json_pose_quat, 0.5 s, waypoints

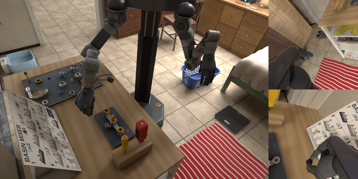R 691 -229 982, -1 0 -100, 99 -11 -1, 2, tips 16 34 124, 16 59 126, 7 44 66, -10 42 58, -21 41 53. L 347 351 1016, 0 0 -100, -100 0 0, 96, tips 15 12 123, 21 -106 124, 4 -106 125, -13 -107 122, -28 -104 102. Base. Camera 1220 34 1693, -72 -7 -70, -13 99 4
{"right": {"position": [0.691, -0.229, 0.982], "rotation": [0.002, -0.745, -0.667, 0.005], "gripper": 0.002, "thumb": [0.016, 0.034, 0.124], "index": [0.016, 0.059, 0.126], "middle": [0.007, 0.044, 0.066], "ring": [-0.010, 0.042, 0.058], "little": [-0.021, 0.041, 0.053]}, "left": {"position": [0.347, 0.351, 1.016], "rotation": [0.001, -0.707, 0.707, -0.001], "gripper": 0.096, "thumb": [0.015, 0.012, 0.123], "index": [0.021, -0.106, 0.124], "middle": [0.004, -0.106, 0.125], "ring": [-0.013, -0.107, 0.122], "little": [-0.028, -0.104, 0.102]}, "base": [0.000, 0.000, 0.000]}

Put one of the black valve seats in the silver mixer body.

{"right": {"position": [0.720, -0.094, 0.965], "rotation": [-0.002, -0.727, -0.687, 0.004], "gripper": 0.000, "thumb": [0.016, 0.039, 0.123], "index": [0.016, 0.054, 0.124], "ring": [-0.010, 0.043, 0.058]}}
